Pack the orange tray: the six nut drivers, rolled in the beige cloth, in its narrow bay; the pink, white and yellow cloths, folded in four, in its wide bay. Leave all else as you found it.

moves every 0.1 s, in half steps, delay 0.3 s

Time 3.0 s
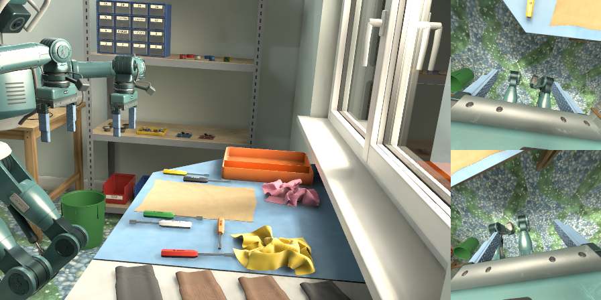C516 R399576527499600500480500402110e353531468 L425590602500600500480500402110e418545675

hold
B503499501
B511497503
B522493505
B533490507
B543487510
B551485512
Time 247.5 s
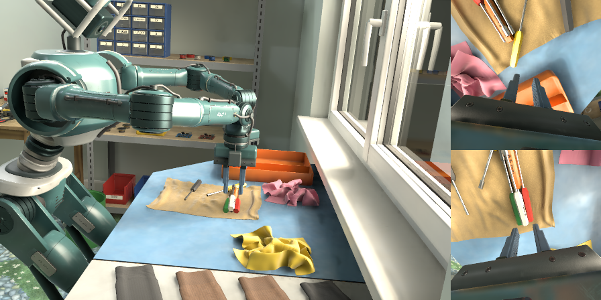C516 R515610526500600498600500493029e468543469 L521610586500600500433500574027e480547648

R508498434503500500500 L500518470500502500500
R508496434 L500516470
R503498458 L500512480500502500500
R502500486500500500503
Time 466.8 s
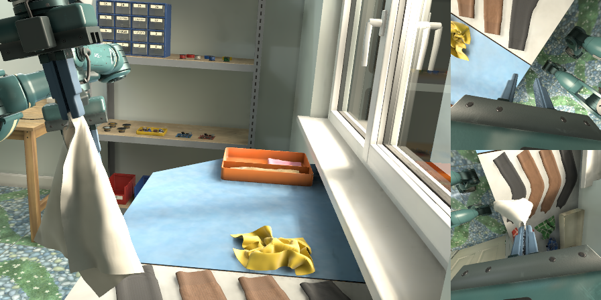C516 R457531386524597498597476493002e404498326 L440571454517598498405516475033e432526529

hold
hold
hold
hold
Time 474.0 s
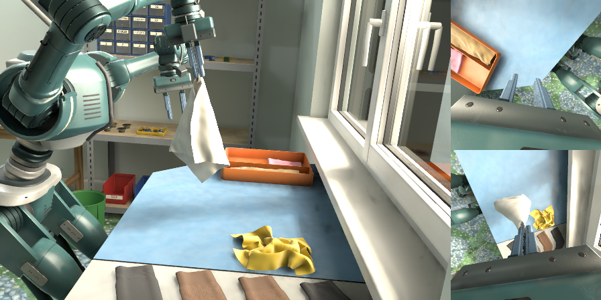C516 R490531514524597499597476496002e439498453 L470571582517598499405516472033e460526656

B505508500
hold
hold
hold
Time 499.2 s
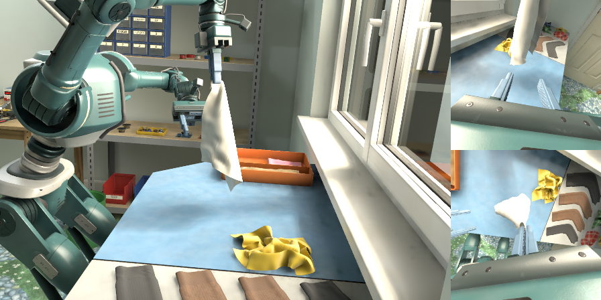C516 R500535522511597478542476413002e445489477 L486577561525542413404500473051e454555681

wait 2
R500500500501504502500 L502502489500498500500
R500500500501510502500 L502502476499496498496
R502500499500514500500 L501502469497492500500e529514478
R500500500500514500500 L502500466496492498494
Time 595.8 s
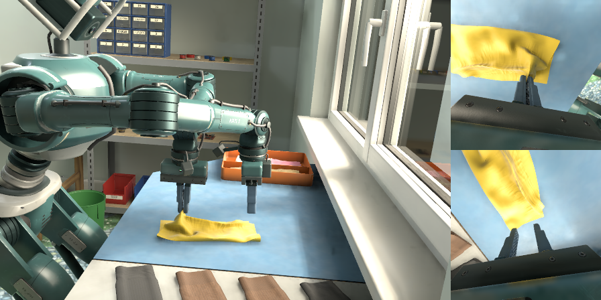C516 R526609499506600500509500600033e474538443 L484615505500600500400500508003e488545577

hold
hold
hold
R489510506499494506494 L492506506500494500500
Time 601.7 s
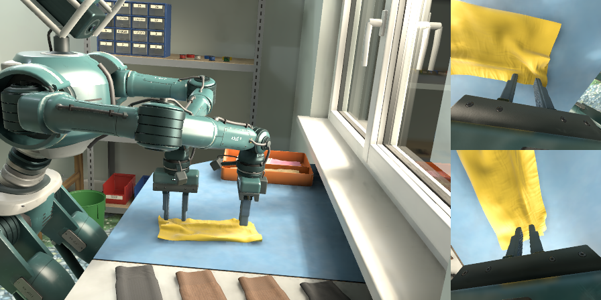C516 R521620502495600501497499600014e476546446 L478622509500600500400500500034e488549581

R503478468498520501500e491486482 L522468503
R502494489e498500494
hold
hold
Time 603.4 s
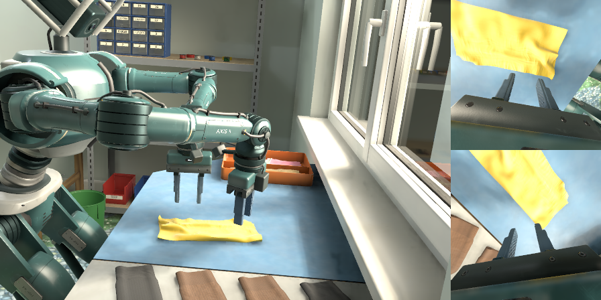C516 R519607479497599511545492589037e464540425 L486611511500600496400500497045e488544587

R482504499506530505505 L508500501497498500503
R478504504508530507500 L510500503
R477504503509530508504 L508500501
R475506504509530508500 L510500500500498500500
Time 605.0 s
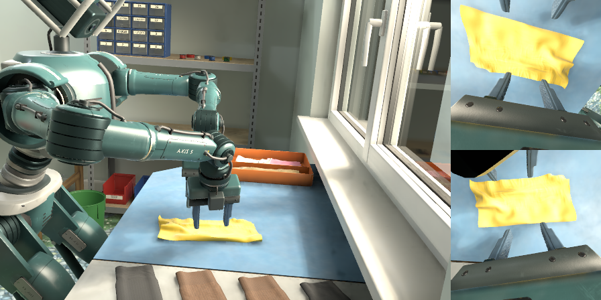C516 R501613482498594535598496517058e450542411 L496613510501600492400500494060e488546587

R499516508501504502500 L505522494
R499510506500504500500 L504512495
hold
hold
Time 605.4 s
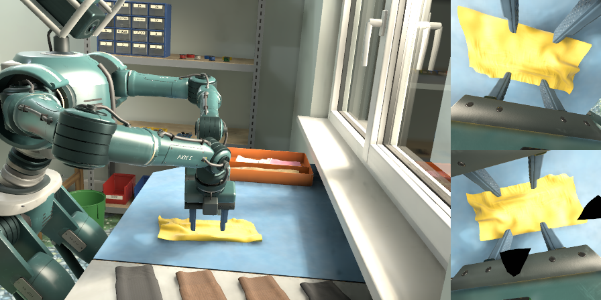C516 R499617486498593536600500507058e452544412 L498618508500600492400500494060e488549585

hold
R500506500 L501506502
R500512503 L501512502
R501516504 L501516502
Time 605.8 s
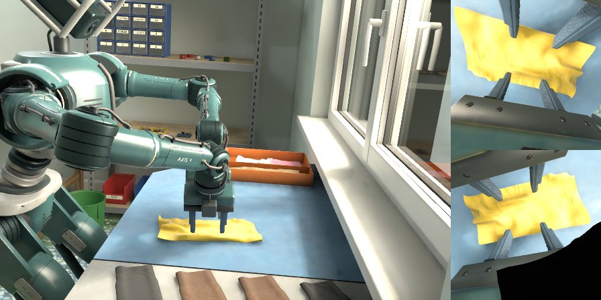C516 R499618487498593536600500505058e453545413 L498619507500600492400500494060e488550584

R501514504 L500514500
R500512503 L500510500
R500512500 L500508500
R500510500 L500508500
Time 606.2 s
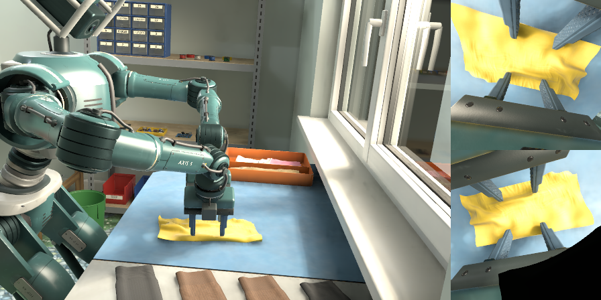C516 R499621488498593536600500506058e453546413 L498622508500600492400500494060e488551584

R501508502 L500506500
R500506500 L500504500
hold
hold
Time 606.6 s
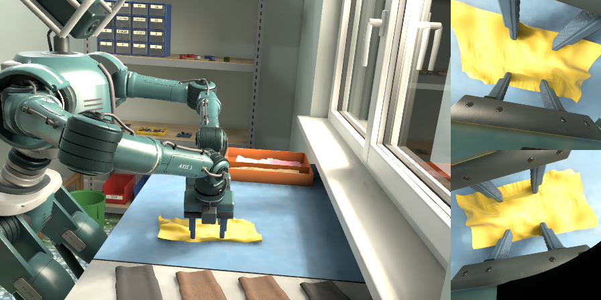C516 R499623488499593536600499506058e454547414 L498623508500600492400500494060e488552584

R500506500498500501495 L500502500500500500493
hold
hold
hold
R500504500500500500493 L500502500500500500494
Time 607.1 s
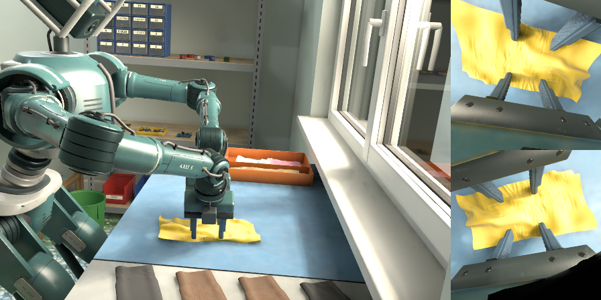C516 R499623488498593535600500506053e454547414 L498623508500600492400500494053e488552584

hold
hold
hold
R502504499500500500494 L500502500500500500494
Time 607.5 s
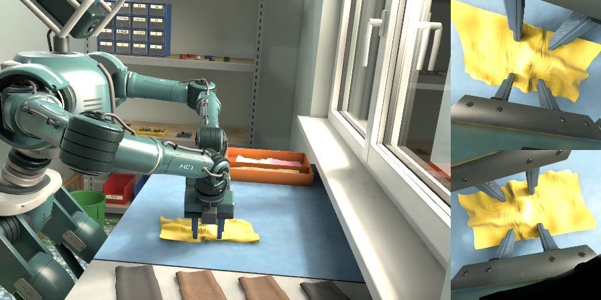C516 R499623488498593535600500506047e454547414 L498623508500600492400500494047e488552584

hold
hold
hold
R500504500500500500494 L500502500500500500494
hold
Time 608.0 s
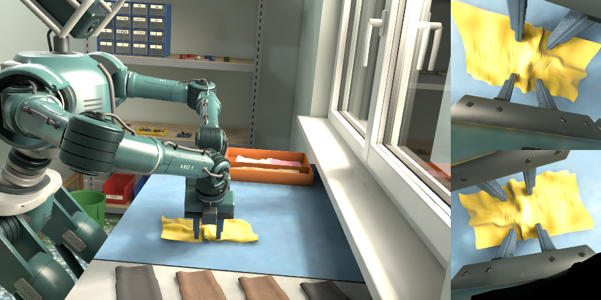C516 R499623488498593536600500506041e454547414 L498623508500600492400500494041e488552584

hold
hold
R500504500500500500494 L501502502500500500494
hold
hold
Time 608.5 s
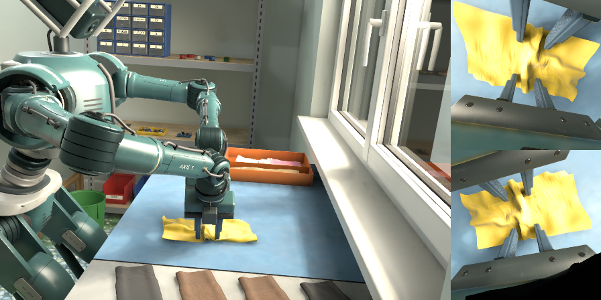C516 R499623488498593536600500506035e454547414 L498623508500600492400500494035e488552584

hold
R499504498500500500495 L500502500500500500495
hold
hold
hold
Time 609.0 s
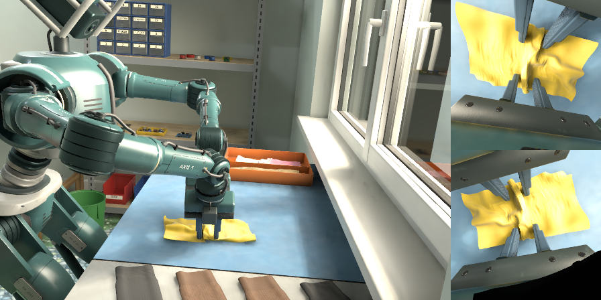C516 R499623488498593536600500506025e454547414 L498623508500600492400500494025e488552584

hold
hold
R500504500500500500493 L502502499500500500493
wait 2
R499504498
R499504498498500501494 L500504500500500500494
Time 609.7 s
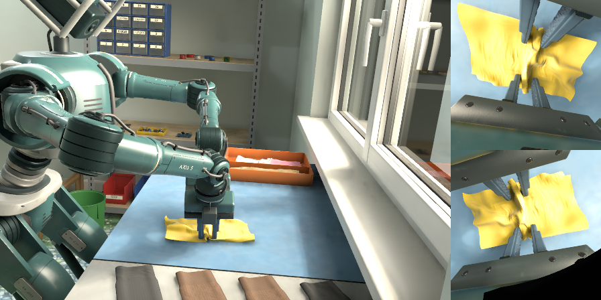C516 R499623488498593536600500506021e454547414 L498623508501600492400500494024e488552584

hold
hold
hold
R499504498500500500496 L498502501501500502496
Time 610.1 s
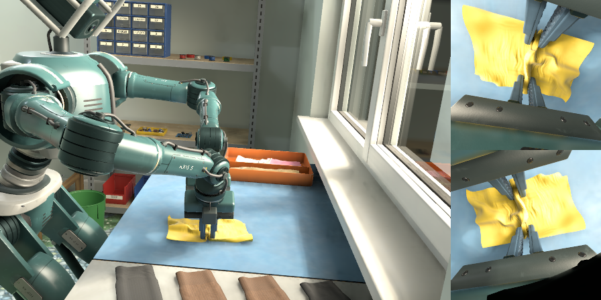C516 R499623488498593536600500506012e454547414 L498623508501600492400500494012e488552584

hold
hold
hold
R499504498498500501495 L500504500500500500495
hold
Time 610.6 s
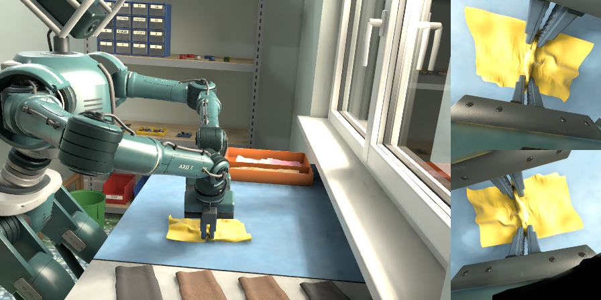C516 R499623488499593536600499506008e454547414 L498623508500600492400500494007e488552584

hold
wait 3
R500496500 L500496500
R500490500 L500490500
R502484499 L500484500
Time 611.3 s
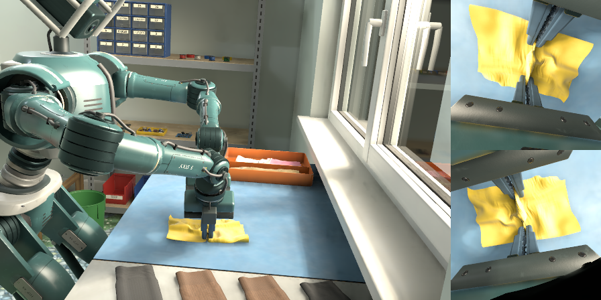C516 R499623488498593536600500506004e454547414 L498623508501600492400500494004e488552584

R500478500 L498478501
R499472498 L498472501
R499466498 L500466500
R500460500 L500460500e501474502
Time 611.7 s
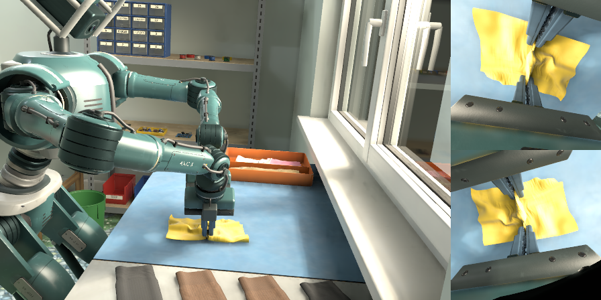C516 R499621488498594535600500506004e454546414 L498621508500600492400500494004e488551584

R500460500 L500460500
R500474500 L500474500
R500492500 L498492501
hold
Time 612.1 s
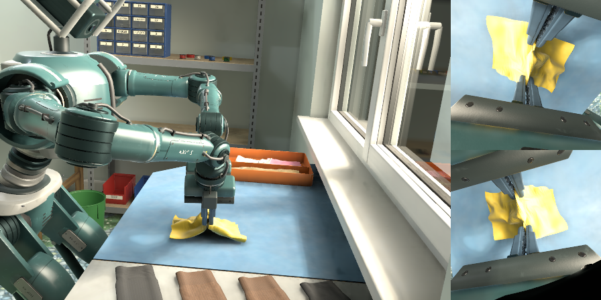C516 R499614488498594535600500506004e453543413 L498614508500600492400500494004e488547585

hold
R500468500 L501468502
R499438498 L501438502
R499428498500500500500e489466496 L498428501
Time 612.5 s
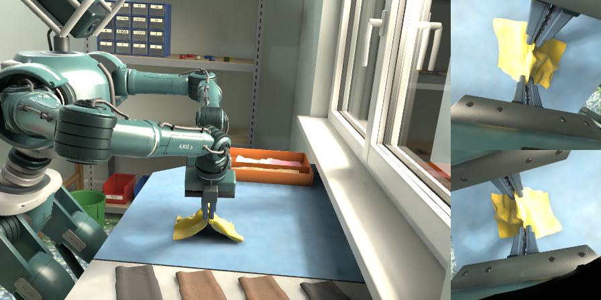C516 R499610488498594535600500506004e452542413 L498611508500600492400500494004e488545585

R500436500 L501436502e497464502
R504442509502500499500 L507442510502502499500e496464508
R512448519502500496500 L512448519502502496500e495466516
R518452527501502494500 L519454528501502494500
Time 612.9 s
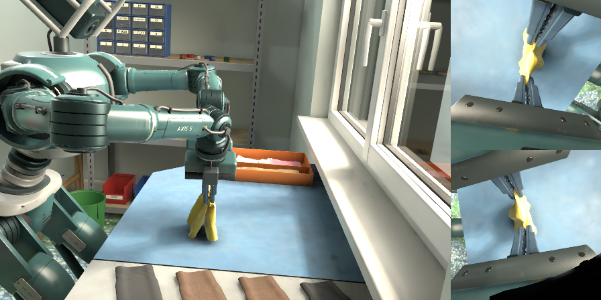C516 R499598488498593536600500505004e451538412 L498598508501600492400500494004e488540586

R524454535500504493500 L527456535500504493500
R527462539498504491500 L529462541501504492500
R528468544500504490500 L531468544502504489500
R534476552502504489500 L537476552502504489500
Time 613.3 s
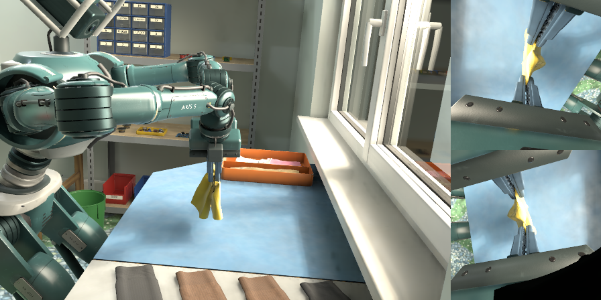C516 R502587493502593536600496504004e452532414 L502587512504600492400503496004e487533589

R540484560502504489500 L544484562500504490500
R548490569500504490500 L551490570500504490500
R550490575499506488500e542482566 L554492574502504489500e484496558
R550492575499506488500e539480571 L554492577502504489500
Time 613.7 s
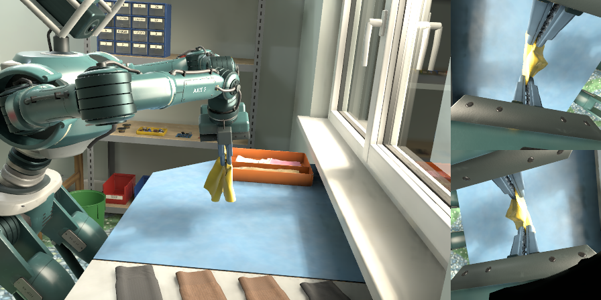C516 R510580503510593536599489501004e459528421 L509580523511599492401511499004e486530598

R549494574502504489500 L553492576502504489500
R549498571500504490500 L552496571500504490500
R545500566500504490500 L548500566501504492500
R544500564501504492500 L545502566501504492500
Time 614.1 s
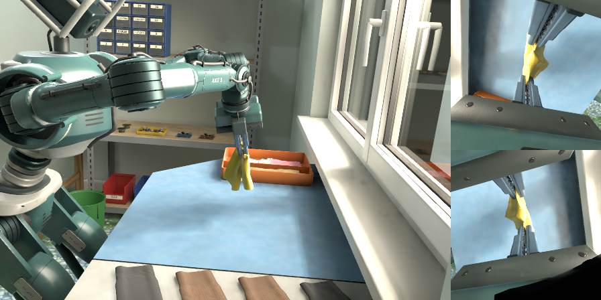C516 R519578517517592535598482498004e468525435 L520579537518598492402518502004e483530611

R543500563501504492500e521500570 L544500564500502493500
R543502563500504493500e516500571 L546500563500502493500
R543500563500504493500e514504575 L544500564500502493500
R542502561500502493500e511510574 L543502563500502493500
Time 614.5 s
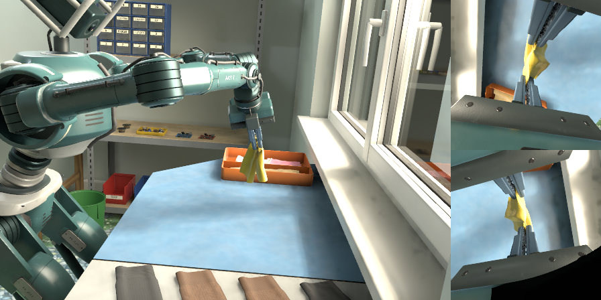C516 R531578534525590535597475495004e475526450 L532579554525597491403525505004e479532621

R538502557500502493500e508512570 L539502558501502494500
R524500532 L524500535
R509500508 L508500511500500497500
hold
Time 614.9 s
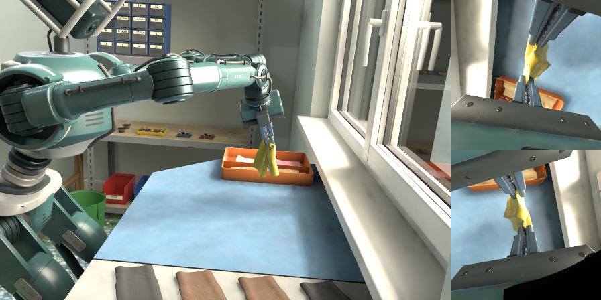C516 R540579548530589534595471494004e478527467 L541579568529595490405530507004e476534627

hold
hold
hold
hold
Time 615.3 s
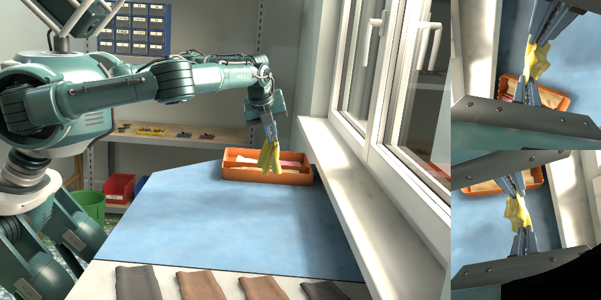C516 R542578551531589534595469493004e479528472 L544579571530595490405531507004e475535629

B500503500
B500507500
B500511500
B500515500
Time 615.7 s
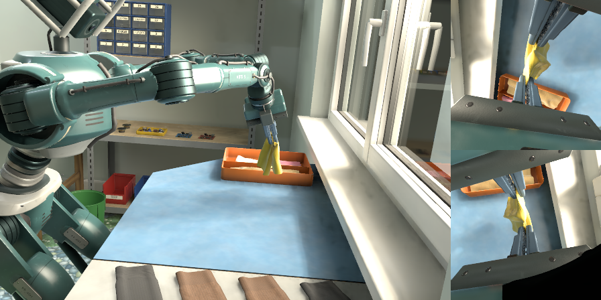C516 R542579551531589534595469493004e479528472 L544579571530595490405531507004e475535629

B500518500
B500522500
B499526500
B499529500
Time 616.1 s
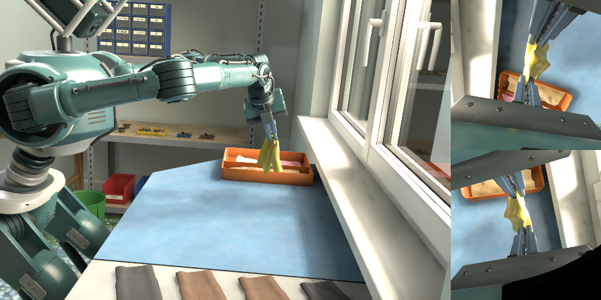C516 R542579555531589534595469493004e479528477 L544579575530595490405531507004e475535633

B500531500
B500533499
B500534499
B500536500
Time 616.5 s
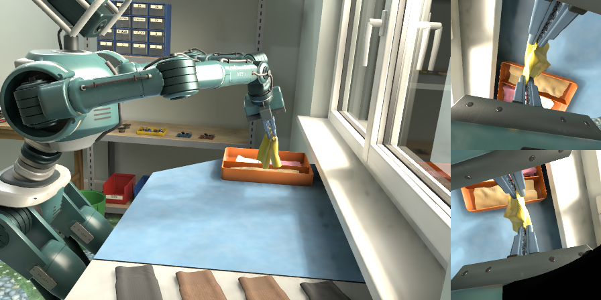C516 R543579568531589534595469493004e480528488 L544579588530595490405531507004e476535645

B499537500
B499537500
B500537500
B500536500
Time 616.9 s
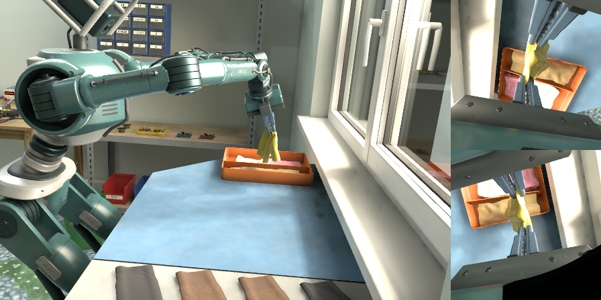C516 R544579584531589534595469493004e481528503 L545579603530595490405531507004e477535660

B500535500
B499534500
B499532500
B500529499
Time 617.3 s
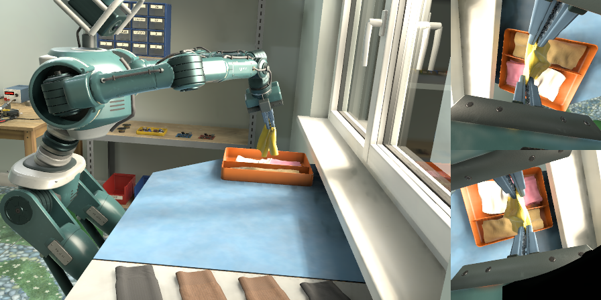C516 R545579600531589534595469493004e481528519 L546579619530595490405531507004e478535676

B500526499
B500523500
B500520500
B500516500
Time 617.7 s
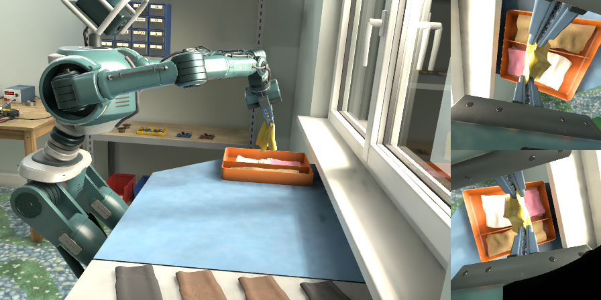C516 R545579613531589534595469493004e482528534 L547579633530595490405531507004e479535690

B500512500
B500508500
hold
hold
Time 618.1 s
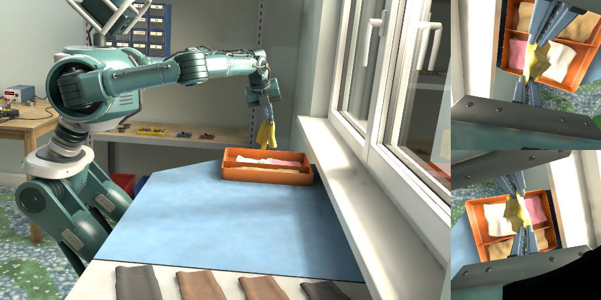C516 R546579621531589534595469493004e483528543 L548579641530595490405531507004e479535699

hold
hold
hold
L500500500
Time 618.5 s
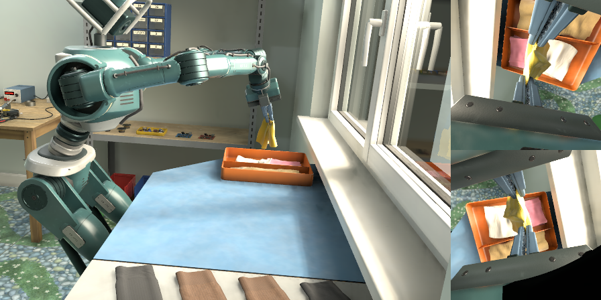C516 R546579623531589534595469493004e483528545 L548579642530595490405531507004e479535701

hold
hold
hold
hold
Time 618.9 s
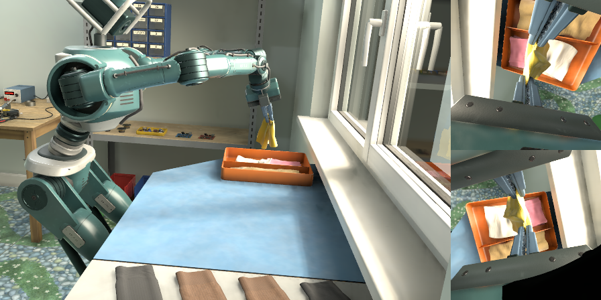C516 R546579623531589534595469493004e483528544 L548579642530595490405531507004e479535701

hold
hold
hold
hold
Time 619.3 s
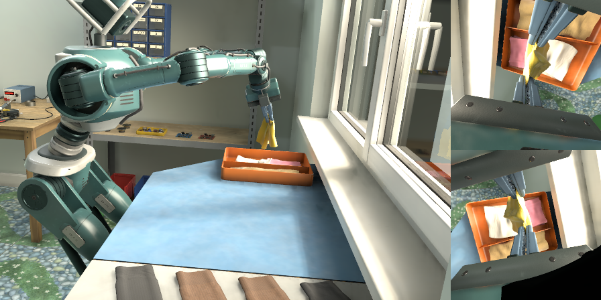C516 R546579623531589534595469493004e483528544 L548579642530595490405531507004e479535701

hold
hold
hold
hold
R529508498499500496500 L529508498499500496500
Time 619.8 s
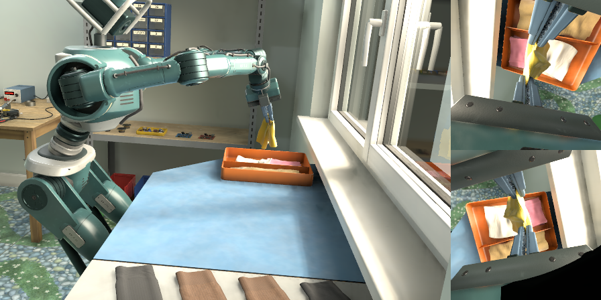C516 R546579623531589534595469493004e483528544 L548579642530595490405531507004e479535701

R556518495500498493500 L555518496500498493500
R562526496500498493500 L562526496500498493500
R556526495498500491500 L555526496500498493500
R546524495500500490500 L545524496500498490500
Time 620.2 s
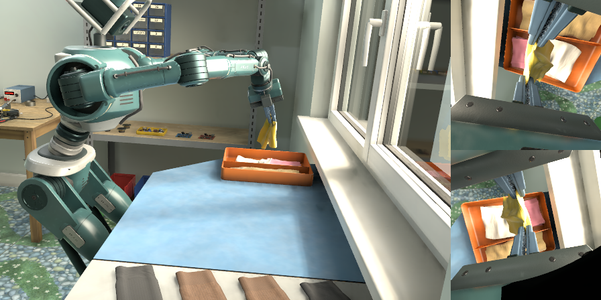C516 R550580623533588534594468493004e483529546 L552580642532594489406533507004e480535700

R539526495501500492500 L536528498500498490500
R528532497500500493500 L526534498500500493500
R517538499498500494500 L516538501501500494500
R510540500499500496500 L511538502501500494500
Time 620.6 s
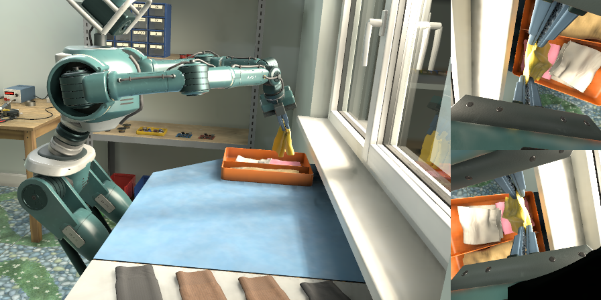C516 R561586621537586534592462494004e484536553 L563586641537592490408538505004e484539694

R504536499499500496500 L504536499499500496500e498508504
R490526500e501500482 L488528501499500496500e494504515
R473518501500500497500e504484469 L472516503
R461512502500500497500e503480460 L461514505500500497500
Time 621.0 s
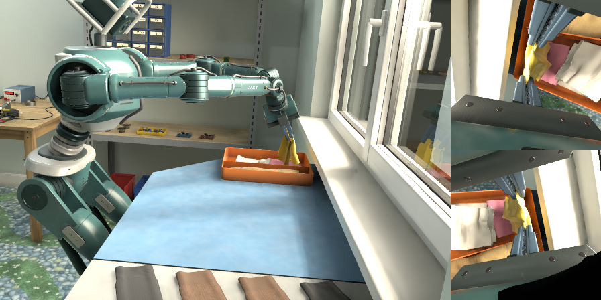C516 R565593621540585534591459495004e484542556 L566593641541591490409541506004e485543692

R456514501 L457514503
R457514503500502497500 L457514503500500497500
R458520502 L460520503
R461522502499500498500 L462522503499500498500
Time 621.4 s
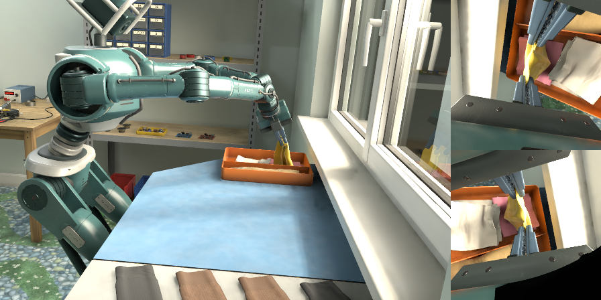C516 R559598622542584534590457495004e485540550 L560598641543590489410544506004e483545697

R464522502 L465522504e483504523
R466524501 L467524503e488500517
R468526501 L470524503502500499500
R471526502 L470526503
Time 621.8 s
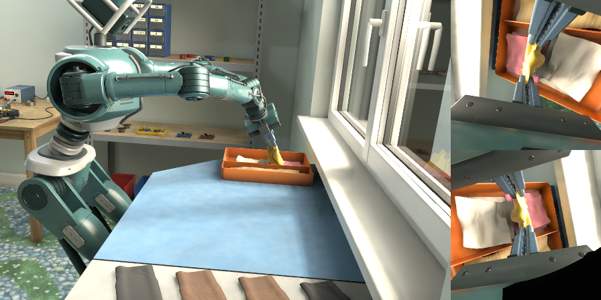C516 R550602622544583533589455494004e484538544 L552602642544589489411545505004e479546704

R471526502e500496500 L472528503
R476526501 L477526503
R480524500 L481524502
R483524501 L483524501
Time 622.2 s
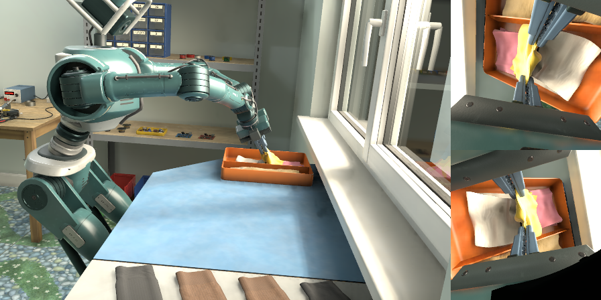C516 R543608623544583533589455494004e484538542 L544608642545589489411545505004e476547707

R484524499 L484524502
R486520501 L487520502
R488518501 L488518501
R490516500500500503500 L491516502500500503500
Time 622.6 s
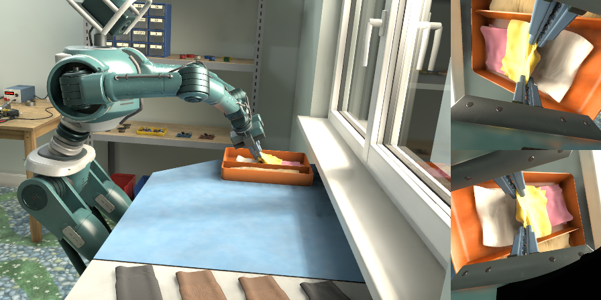C516 R539613623544583533589455494004e484538542 L540613643545589489411545506004e474550709

R493514500 L493514500
L496508501501498502500
L498502501
hold
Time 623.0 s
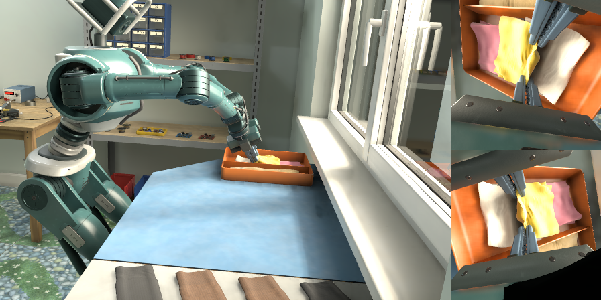C516 R535617623543584533590456495004e485540542 L537617643543589489410544505004e474551710

hold
hold
R499500498
R500500497
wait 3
